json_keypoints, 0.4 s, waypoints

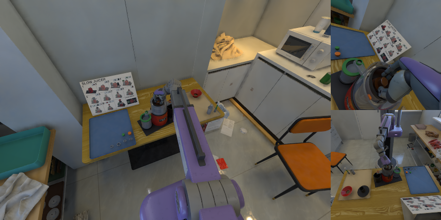R 710 -53 958, 1 4 -100, 83 55 3, 28, tips 15 26 122, 24 69 123, 6 69 123, -8 30 77, -18 31 68. Base. Head -20 49. Camera 30 144 1672, 62 -23 -75, -35 -94 0
{"arm": {"points": [708.4, -57.5, 1078.1, 690.2, -66.0, 957.4, 730.0, -39.8, 959.0], "thumb": [14.8, 26.3, 121.9], "index": [23.9, 69.0, 123.3], "middle": [6.2, 68.8, 122.8], "ring": [-8.4, 30.3, 77.1], "little": [-18.0, 30.8, 67.8]}, "base": [0.0, 0.0, 0.000], "head": [-0.353, 0.852]}

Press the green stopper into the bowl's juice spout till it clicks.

{"arm": {"points": [704.8, -35.7, 1138.9, 681.7, -46.1, 1018.0, 730.6, -14.9, 1020.0], "thumb": [14.9, 21.2, 121.9], "index": [23.9, 73.5, 123.3], "middle": [6.2, 73.5, 122.7], "ring": [-8.4, 30.3, 77.2], "little": [-18.0, 31.9, 69.9]}, "base": [0.0, -0.1, 0.000]}
